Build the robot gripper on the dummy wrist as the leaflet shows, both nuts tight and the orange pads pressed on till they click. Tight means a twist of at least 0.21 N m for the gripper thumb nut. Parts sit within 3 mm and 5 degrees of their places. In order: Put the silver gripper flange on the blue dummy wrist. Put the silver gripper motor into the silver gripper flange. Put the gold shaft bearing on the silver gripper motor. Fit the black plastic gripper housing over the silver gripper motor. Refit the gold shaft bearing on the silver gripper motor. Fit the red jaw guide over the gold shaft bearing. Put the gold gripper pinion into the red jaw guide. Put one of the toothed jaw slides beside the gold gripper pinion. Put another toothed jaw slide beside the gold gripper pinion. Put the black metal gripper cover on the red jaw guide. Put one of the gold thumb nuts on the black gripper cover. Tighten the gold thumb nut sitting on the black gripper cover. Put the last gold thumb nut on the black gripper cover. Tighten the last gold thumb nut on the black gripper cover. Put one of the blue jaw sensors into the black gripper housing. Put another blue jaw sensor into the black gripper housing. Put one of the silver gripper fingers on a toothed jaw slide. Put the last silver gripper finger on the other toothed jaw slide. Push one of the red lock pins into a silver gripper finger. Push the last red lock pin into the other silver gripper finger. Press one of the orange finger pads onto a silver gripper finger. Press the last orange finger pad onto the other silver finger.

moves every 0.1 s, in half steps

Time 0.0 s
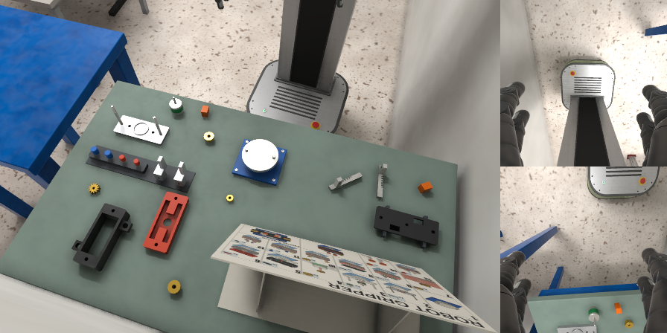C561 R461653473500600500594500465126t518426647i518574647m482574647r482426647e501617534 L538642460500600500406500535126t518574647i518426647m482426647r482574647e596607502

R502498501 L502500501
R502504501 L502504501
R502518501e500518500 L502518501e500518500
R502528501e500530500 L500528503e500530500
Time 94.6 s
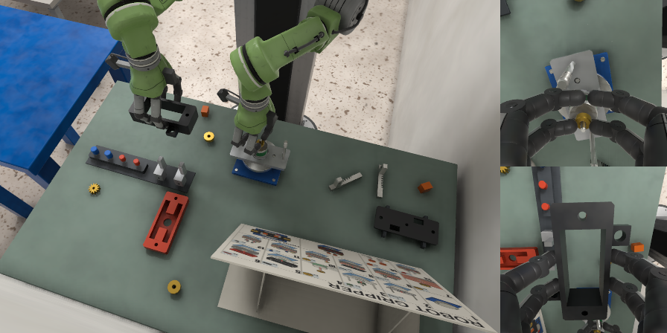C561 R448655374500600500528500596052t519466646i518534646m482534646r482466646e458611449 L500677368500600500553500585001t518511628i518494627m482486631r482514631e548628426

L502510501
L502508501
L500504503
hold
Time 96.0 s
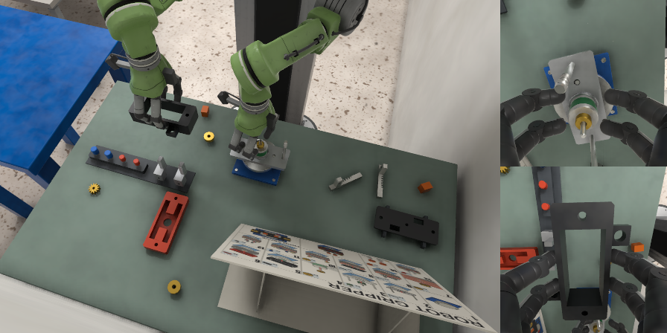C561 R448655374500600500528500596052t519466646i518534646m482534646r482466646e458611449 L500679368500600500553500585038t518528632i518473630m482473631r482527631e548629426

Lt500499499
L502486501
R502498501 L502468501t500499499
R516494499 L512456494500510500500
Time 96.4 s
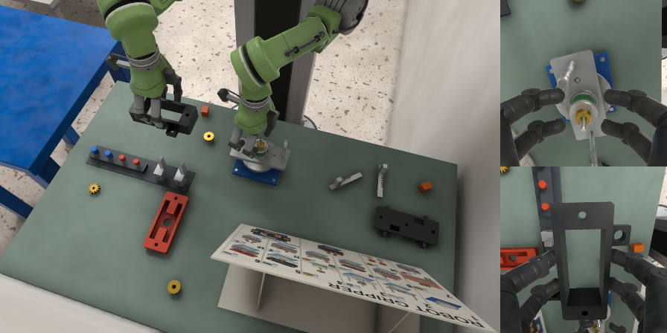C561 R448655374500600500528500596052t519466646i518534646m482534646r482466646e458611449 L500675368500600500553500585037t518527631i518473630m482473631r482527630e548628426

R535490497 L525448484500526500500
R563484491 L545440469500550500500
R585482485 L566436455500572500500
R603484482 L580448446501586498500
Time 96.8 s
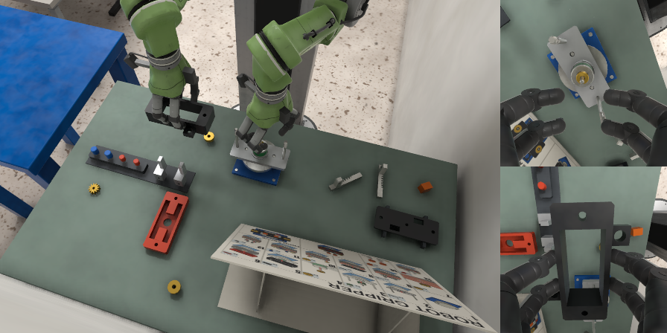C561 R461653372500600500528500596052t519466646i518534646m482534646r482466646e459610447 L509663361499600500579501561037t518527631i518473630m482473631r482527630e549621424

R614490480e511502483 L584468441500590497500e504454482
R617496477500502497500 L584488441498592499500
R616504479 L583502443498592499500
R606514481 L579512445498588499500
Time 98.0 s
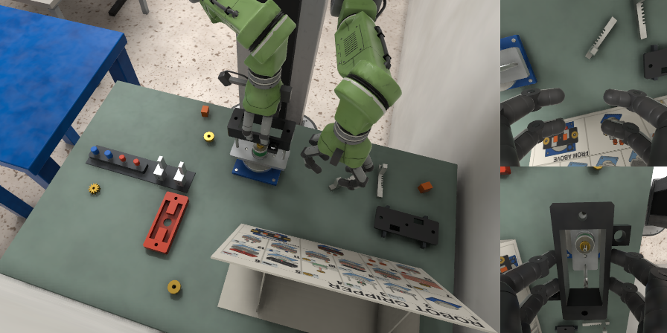C561 R504657365501600500529500596052t519466646i518534646m482534646r482466646e472613433 L541662339500600500585500448037t518527631i518473630m482473631r482527630e551611415

hold
hold
L498500503
hold
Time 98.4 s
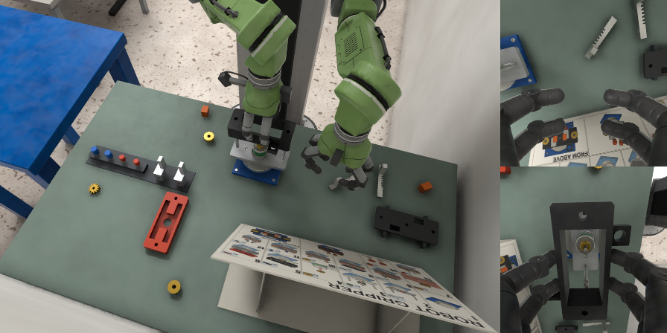C561 R504657364501600500529500596052t519466646i518534646m482534646r482466646e472613433 L541663339500600500585500448037t518527631i518473630m482473631r482527630e551611415

L498498503
hold
hold
R498500503
R496502505
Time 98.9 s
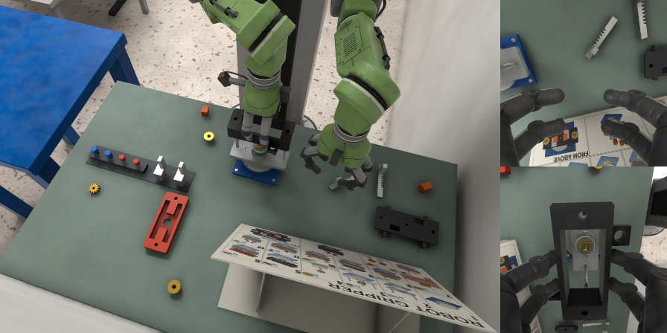C561 R504657364501600500529500596052t519466646i518534646m482534646r482466646e472613433 L541663339500600500585500448037t518527631i518473630m482473631r482527630e551611415

R498506506
R499508507
R498508506
R498508503
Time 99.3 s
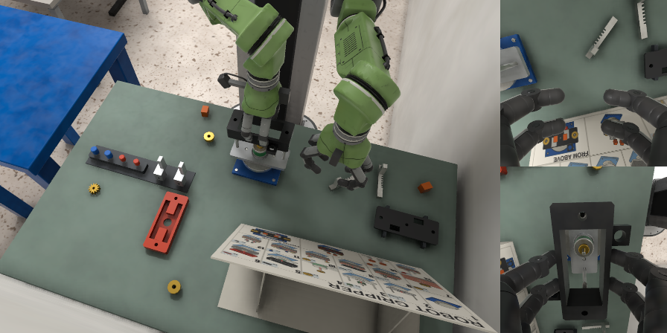C561 R504659365501600500529500596052t519466646i518534646m482534646r482466646e472614434 L541663339500600500585500448037t518527631i518473630m482473631r482527630e551611415

R498508503
R499508504
R499508504
R499502502
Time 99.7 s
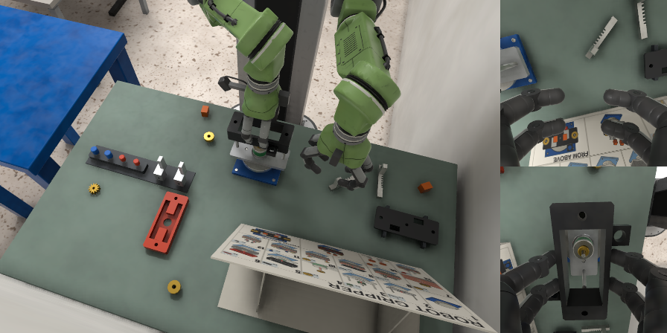C561 R504661365501600500529500596052t519466646i518534646m482534646r482466646e472615434 L541663339500600500585500448037t518527631i518473630m482473631r482527630e551611415

hold
hold
R498516503
R499536502
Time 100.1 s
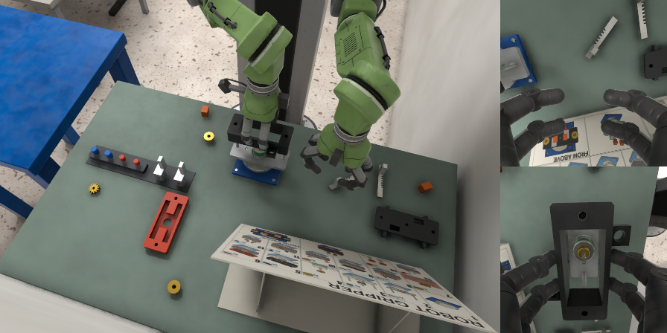C561 R504664365501600500529500596052t519466646i518534646m482534646r482466646e472616434 L541663339500600500585500448037t518527631i518473630m482473631r482527630e551611415

R499546502
R498546503
R499546504
R499544504
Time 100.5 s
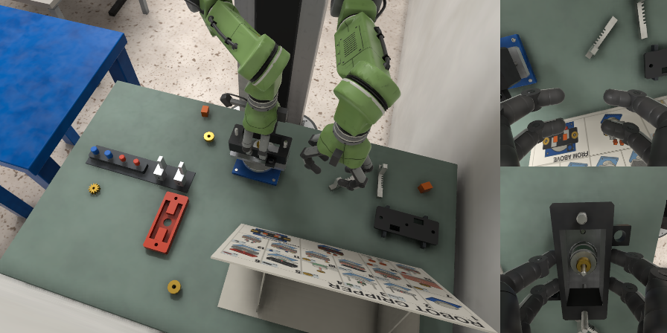C561 R504675365500600501529499596052t519466646i518534646m482534646r482466646e471620435 L541663339500600500585500448037t518527631i518473630m482473631r482527630e551611415

R499534502
R499520502
R498508503
hold
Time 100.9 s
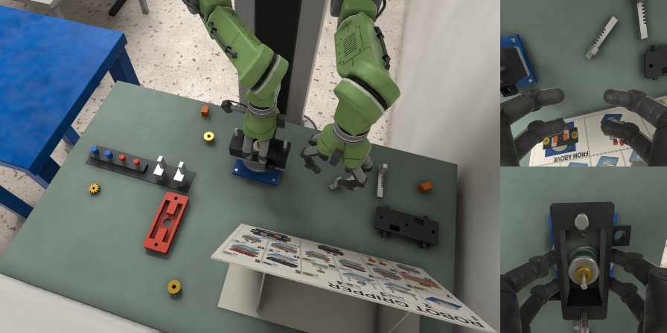C561 R504679365501600500529500596052t519466646i518534646m482534646r482466646e471622435 L541663339500600500585500448037t518527631i518473630m482473631r482527630e551611415

hold
Rt500507499i501489498m501489498r501510499
Rt500501500i500500501m500499500r500501500
R499498502t500499500i500501500m500501500r500499500
R499494502
R496476502t500499500i500500499m500501500r500499500
R490456500500506500500t500499500i500501500m500501500r500499500
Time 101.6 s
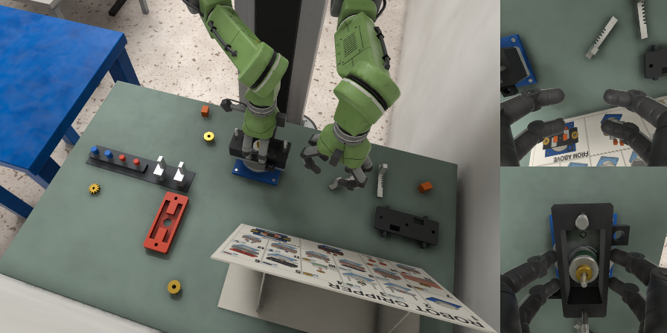C561 R503675365501600500530500596056t519464646i518536646m482537646r482464646e471621435 L541663339500600500585500448037t518527631i518473630m482473631r482527630e551611415

R466438489500524500500t500493500i500507500m500507500r500493500
R438426475500542500500t500487500i500513500m500512500r500488500
R420424466502554501500m500511500r500489500
R407428460502562501500i500507500
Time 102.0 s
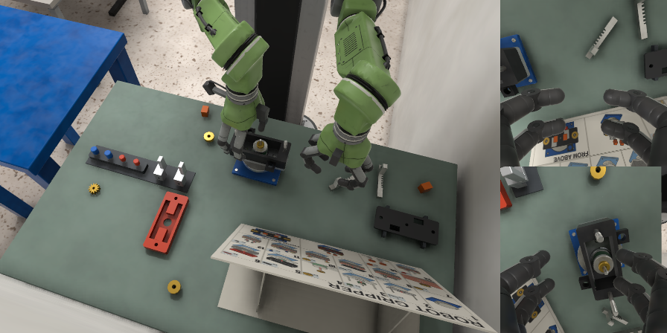C561 R492662360501600500554500584077t519453646i518546647m482546647r482454646e468616432 L541663339500600500585500448037t518527631i518473630m482473631r482527630e551611415

R396444454502570501500
R387466453502576501500r500498500
R384490450502578501500
R386512451500578503500
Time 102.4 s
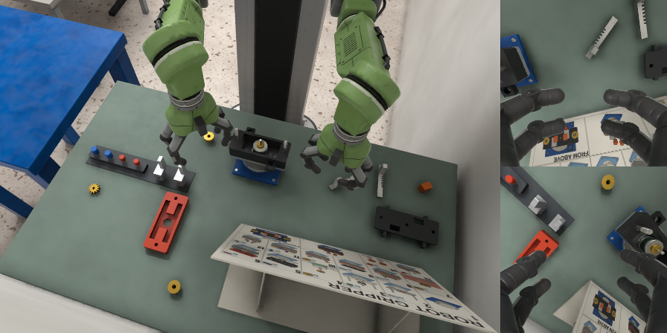C561 R468654349501600501591499542082t519451646i518549647m482548646r482451646e462612423 L541663339500600500585500448037t518527631i518473630m482473631r482527630e551611415

R390536455499574502500
R398556458499568502500
R411568464499558502500
R428570469499548502500
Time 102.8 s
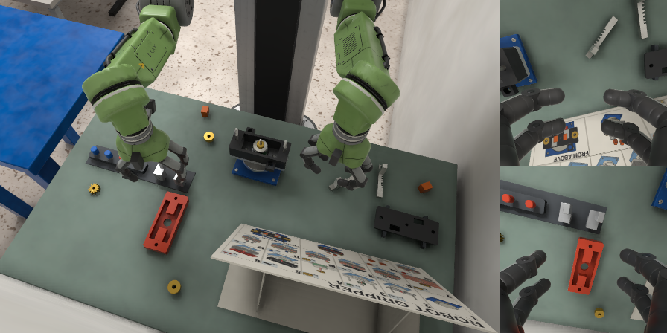C561 R446665339501600501600499491082t519451646i518549647m482548646r482451646e454615414 L541663339500600500585500448037t518527631i518473630m482473631r482527630e551611415

R448554479496536502500
R469534488496524502500
R486516495497512500500
R497506500
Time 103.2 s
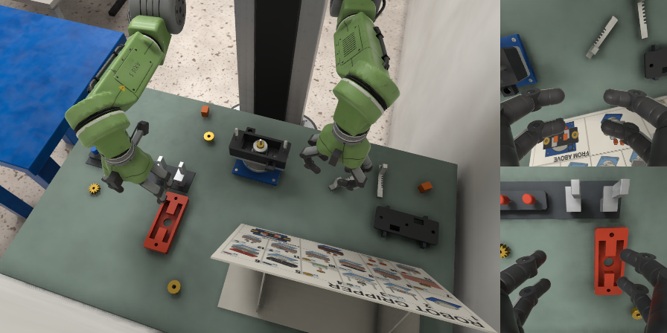C561 R438674335501600501596500472082t519451646i518549647m482548646r482451646e450616411 L541663339500600500585500448037t518527631i518473630m482473631r482527630e551611415

R500500503
hold
B500501500
B502509500
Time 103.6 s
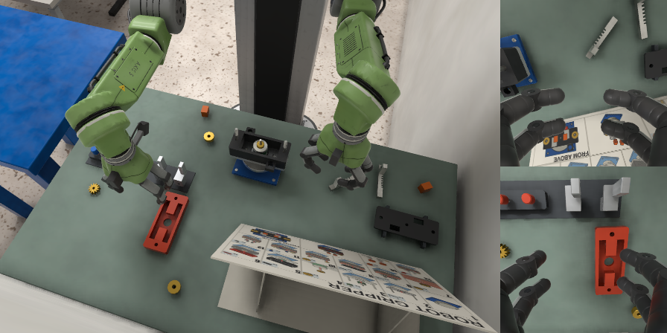C561 R438674335501600500596500472082t519451646i518549647m482548646r482451646e451617411 L541662339500600500585500448037t518527631i518473630m482473631r482527630e551611415

B506521500
B509530500
L512504494502500501500 B508529501
B505519501
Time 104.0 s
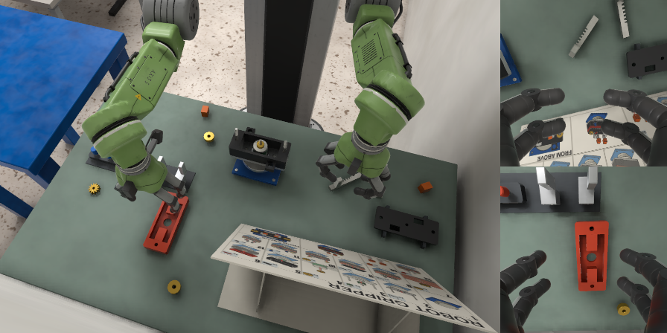C561 R447674329500600500596500472082t519451646i518549647m482548646r482451646e460616405 L550663332500600500585500448037t518527631i518473630m482473631r482527630e561611408

hold
hold
R482498514498500499500
hold
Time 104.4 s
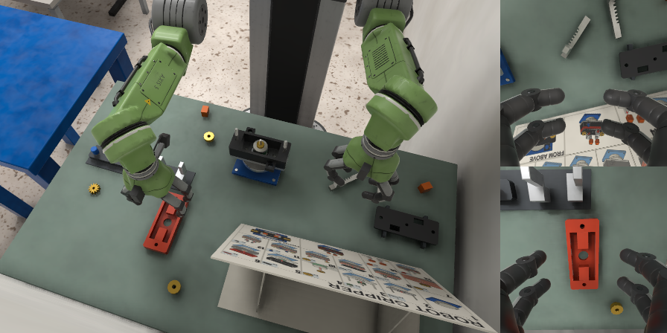C561 R448674328500600500596500472082t519451646i518549647m482548646r482451646e461617404 L551662332500600500585500448037t518527631i518473630m482473631r482527630e562611408

hold
hold
hold
R503498502
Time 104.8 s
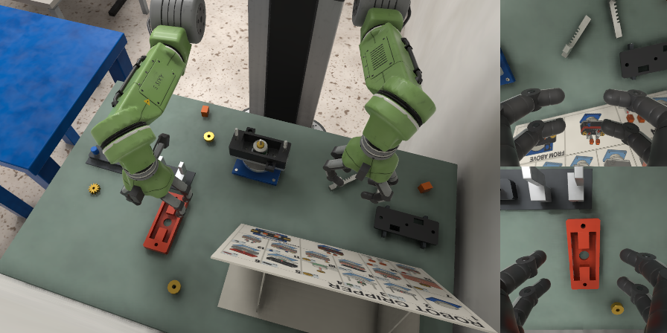C561 R449674328500600500596500472082t519451646i518549647m482548646r482451646e462616404 L552663331500600500585500448037t518527631i518473630m482473631r482527630e562611407

hold
hold
R496508505
R498520503
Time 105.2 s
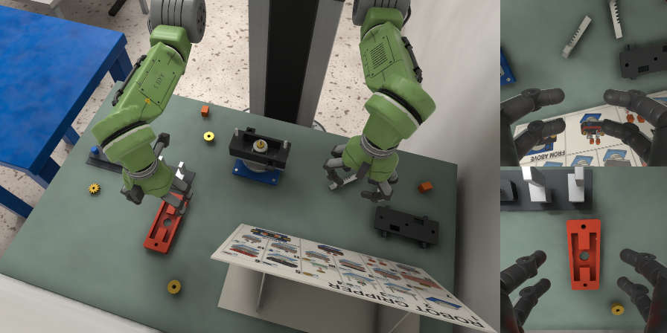C561 R449675328500600500596500472082t519451646i518549647m482548646r482451646e462617404 L552662332500600500585500448037t518527631i518473630m482473631r482527630e562611408

R500522503
R500516503498500499500
R500510503
hold
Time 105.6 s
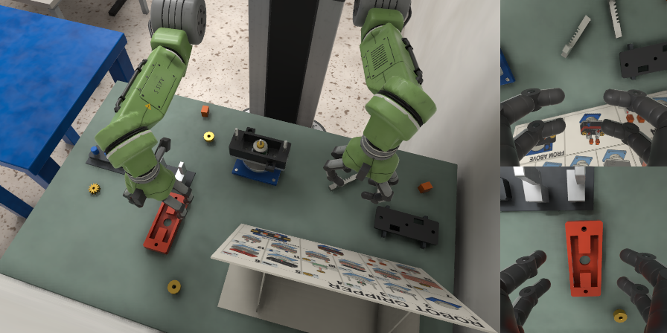C561 R449679328500600500596500472082t519451646i518549647m482548646r482451646e461618405 L552663332500600500585500448037t518527631i518473630m482473631r482527630e562611408

hold
hold
R499516494
R497534485
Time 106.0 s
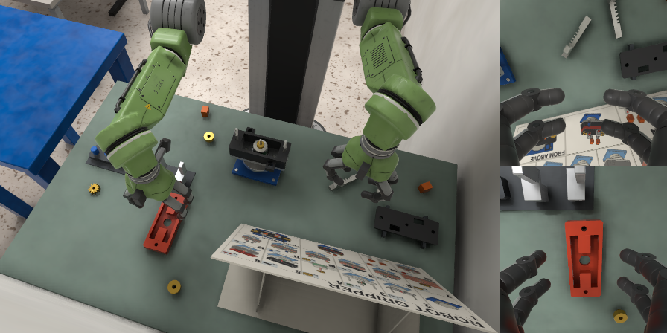C561 R448681328501600500596499472082t519451646i518549647m482548646r482451646e461618404 L552662332500600500585500448037t518527631i518473630m482473631r482527630e562611408

R495550481
R496558479499498502500
R497552488
R498536496t499504500i500497500m500497500r500503500
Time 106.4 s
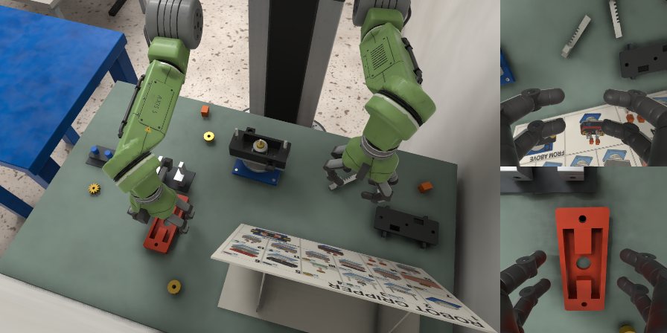C561 R448692323500600501596500473082t519451646i518549647m482548646r482451646e460615398 L552663332500600500585500448037t518527631i518473630m482473631r482527630e562611408

R499518502t499509500i500492500m500491500r500509500
R500506503t500512500i500488500m500488500r500513500
Rt500510500i500488500m500488500r500512500
Ri500493500m500494500r500506500
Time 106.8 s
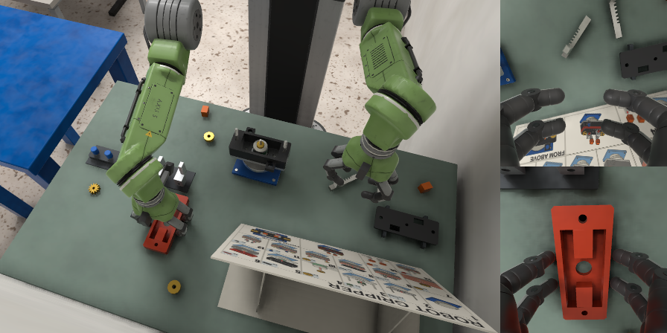C561 R447695323500600500596500473060t519462646i518539647m482538646r482462646e460615398 L552662332500600500585500448037t518527631i518473630m482473631r482527630e562611408

R500498503t500506500i500491499m500490499r500510499
Rt500515497i500479495m500478495r500521495
Rt500523494i500467490m500466490r500534490
Rt500523494i500467490
Rt500520495i500471492m500470491r500530492
Rt500518496i500474493m500473493r500527493
R500496503t500516496i500476494m500475493r500524494
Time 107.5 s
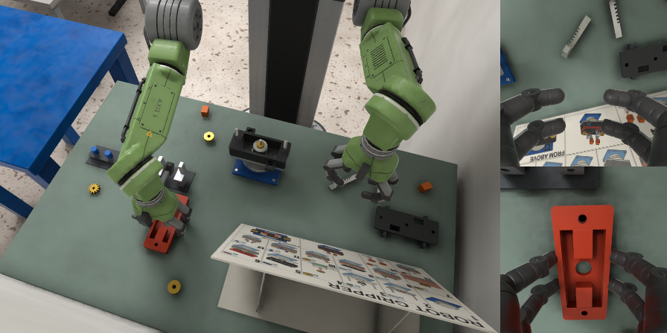C561 R448695323500600500596500473052t518466646i518534646m482534646r482466646e460615398 L552662332500600500585500448037t518527631i518473630m482473631r482527630e562611408

Rt500515496i500478494m500477494r500523494
Rt500514497i500479495m500478495r500522495
Rm500479495r500521495
Ri500480495
hold
R503486502
R506466502500496500500t500513497
R521450499500478500500
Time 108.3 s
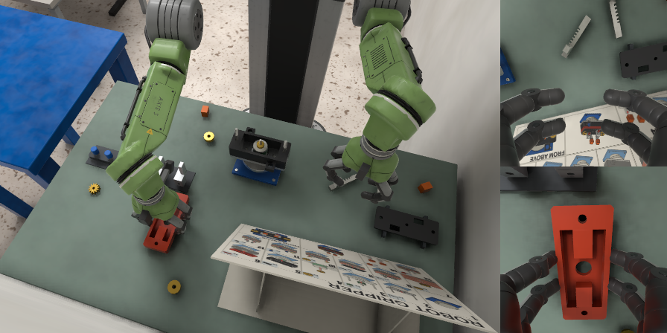C561 R448692323500600500597500474052t518466646i518534646m482534646r482466646e461616399 L552663332500600500585500448037t518527631i518473630m482473631r482527630e562611408

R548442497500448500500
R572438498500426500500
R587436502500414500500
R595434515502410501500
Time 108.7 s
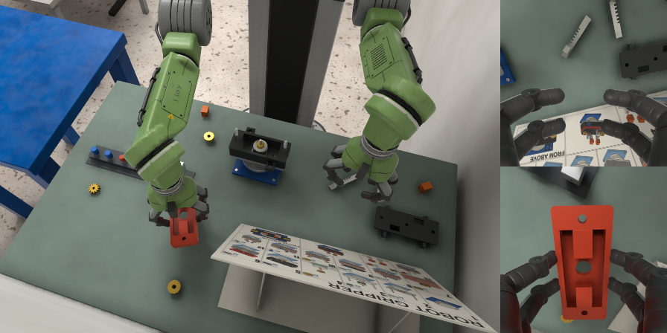C561 R462680323500600499597500524052t518466646i518534646m482534646r482466646e467616401 L552662332500600500585500448037t518527631i518473630m482473631r482527630e562611408

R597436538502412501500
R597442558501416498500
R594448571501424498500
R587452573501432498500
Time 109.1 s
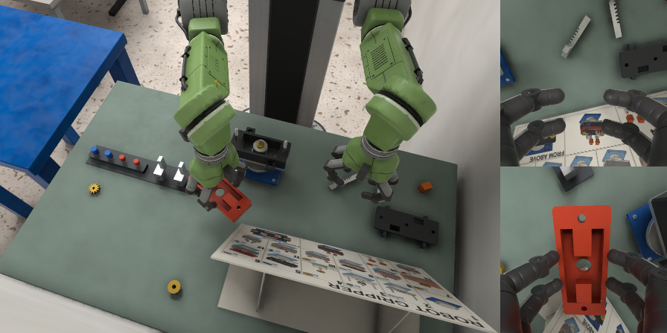C561 R483667334500600499564501577038t518472645i518526644m482525645r482475644e475617411 L552663332500600500585500448037t518527631i518473630m482473631r482527630e562611408

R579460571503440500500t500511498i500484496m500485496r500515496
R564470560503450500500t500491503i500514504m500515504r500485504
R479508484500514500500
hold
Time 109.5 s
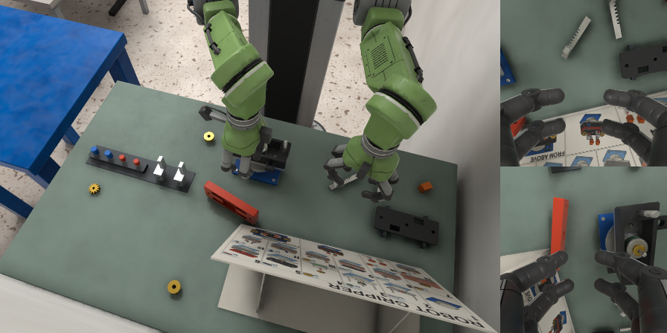C561 R492662342500600498546502589036t518472646i518525645m482525645r482476645e477617416 L552662332500600500585500448037t518527631i518473630m482473631r482527630e562611407

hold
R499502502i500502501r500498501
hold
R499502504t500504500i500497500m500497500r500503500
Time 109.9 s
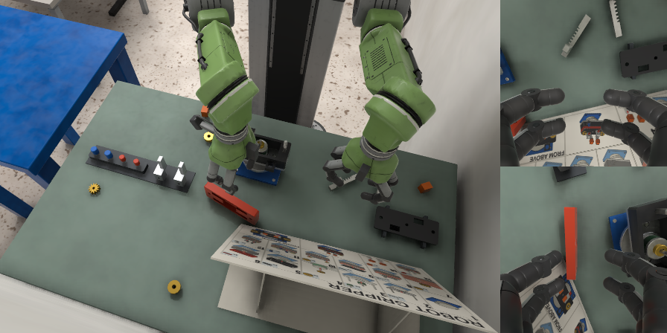C561 R489664339500600499550501586047t518469647i518532647m482531646r482468647e477617415 L552663331500600500585500448037t518527631i518473630m482473631r482527630e562611408

R495516496500502500500t500505500i500495500m500496500r500505500
R493536487500504500500t500505500i500495500m500496500r500505500
R489554479501504498500t500502500i500497500r500503500
R486564476501506498500t500506498i500492498m500492498r500508498
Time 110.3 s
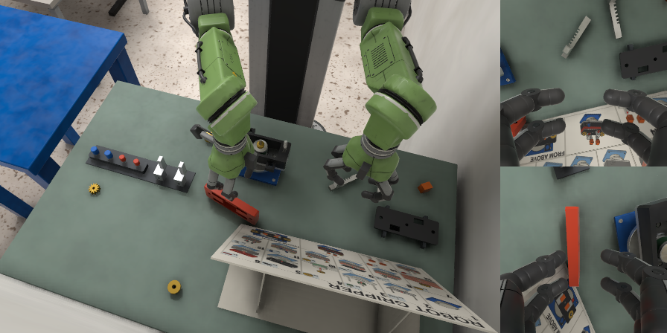C561 R488671337500600500552500585037t518474647i518527647m482528646r482473647e476619412 L552662332500600500585500448037t518527631i518473630m482473631r482527630e562611407

R488562483t500501500i500499500m500498500r500501500
R493554492
R498544499497502500500t500497501
R499538502
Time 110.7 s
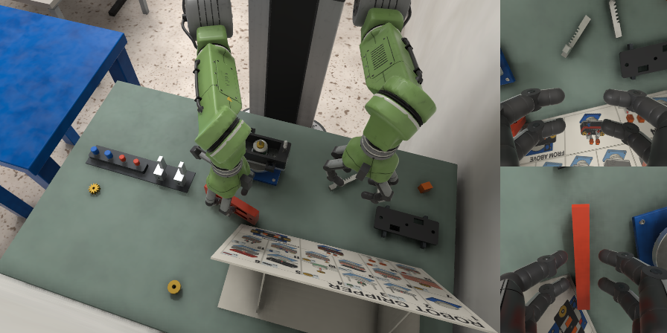C561 R487684334500600500554500584034t518475646i518525646m482525646r482475646e476621410 L552662332500600500585500448037t518527631i518473630m482473631r482527630e562611408

R499532502t500499500
R499526502t500504500i500496500m500497500r500504500
R499516502t500510500i500491500m500491500r500509500
Rt500512500i500488500m500489500r500512500
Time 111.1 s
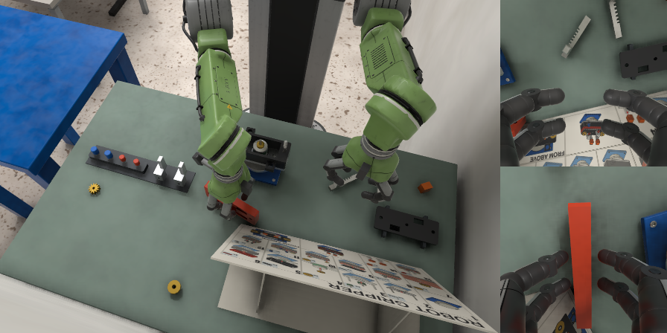C561 R486690333500600500554500584024t518480647i518521647m482521646r482479647e476622410 L552663332500600500585500448037t518527631i518473630m482473631r482527630e562611408

R499500504t500511500i500489500m500489500r500511500
Rt500504499i500493498m500494499r500507498
Rt500510495i500485493m500486494r500515493
Rt500516491i500476487m500477488r500524487
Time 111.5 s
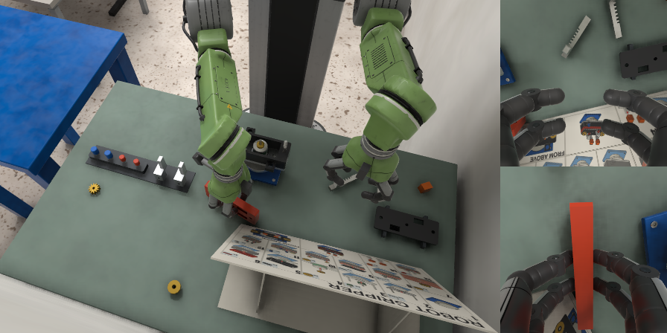C561 R486690334500600499554500584014t518485646i518515646m482515646r482485646e476622411 L552662332500600500585500448037t518527631i518473630m482473631r482527630e562611408

Rt500516492m500478489r500523488
Rt500516492i500476488m500477488r500524488
Rt500518491i500474486m500475487r500527486
Ri500473485m500474486r500528485
R496494502500498500500t501519490i500472484m500473485r500529484
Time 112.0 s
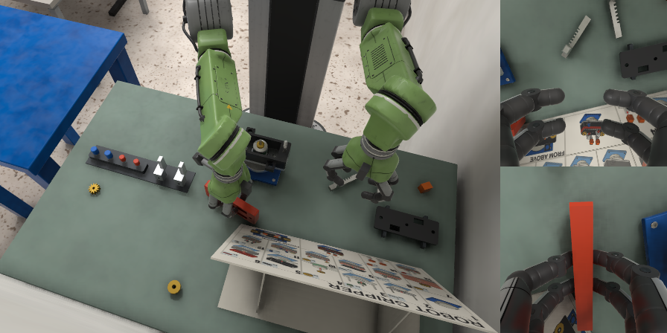C561 R486690334500600499554500584011t518487645i518514645m482514645r482486646e476622411 L552662332500600500585500448037t518527631i518473630m482473631r482527630e562611408

R489486504500494500500
R477480507500486500500i500471484m500472485
R458480508500476500500r500530483
R445488505498470503500
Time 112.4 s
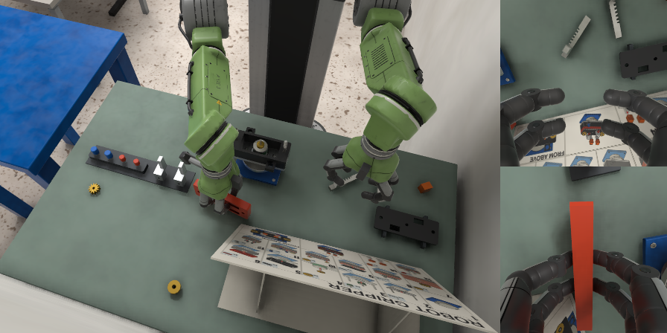C561 R480687334500600499542501591011t518487645i518514645m482514645r482486646e474622412 L552663332500600500585500448037t518527631i518473630m482473631r482527630e562611408

R445492493488472506500
R454494482478480508500
R464494472471488511500
R475496470469494511500
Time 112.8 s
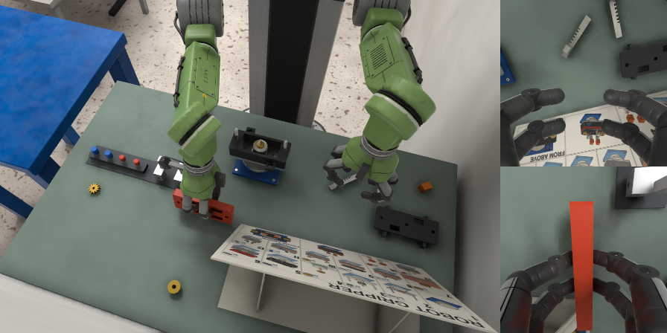C561 R470686329495598482529518594011t518487645i518514645m482514645r482486646e471625417 L552662332500600500585500448037t518527631i518473630m482473631r482527630e562611408

R484500478469498511500
R489502484467500510500
R494504488467500510500
R497504490467500510500
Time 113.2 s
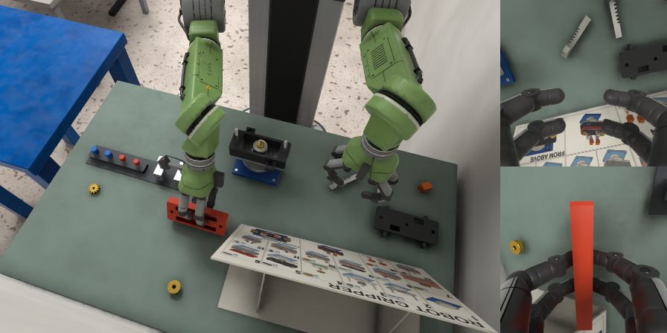C561 R468687324488591460526542587011t518487645i518514645m482514645r482486646e471629426 L552662332500600500585500448037t518527631i518473630m482473631r482527630e562611408

R498506493470500509500
R499508494474500508500
R500510497482500504500
R501510498490500503500
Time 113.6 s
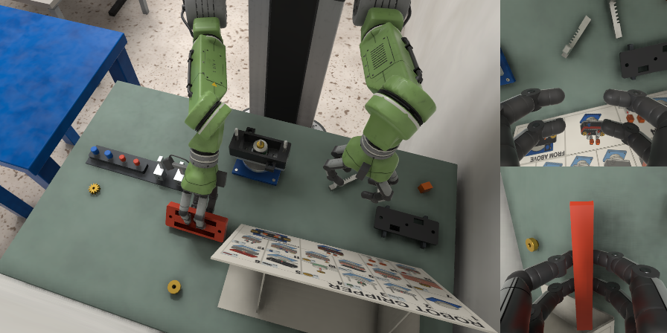C561 R467689322484582446523557579011t518487645i518514645m482514645r482486646e472633433 L552662332500600500585500448037t518527631i518473630m482473631r482527630e562611408

R502506501
hold
hold
R500498503t500517492i500473486m500474486r500527485
Rt500508497i500487495m500488495r500513495
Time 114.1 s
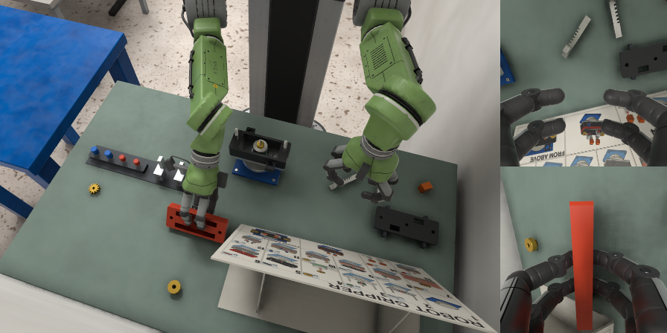C561 R467690322484582445523557579011t518487645i518514645m482514645r482486646e472633434 L552662332500600500585500448037t518527631i518473630m482473631r482527630e562611408

Rt500499500i500500501m500500501r500500501
Ri500501500m500501500r500499500
Rt500498500i500501500m500501500r500499500
Rt500498500i500501499m500501499r500498499
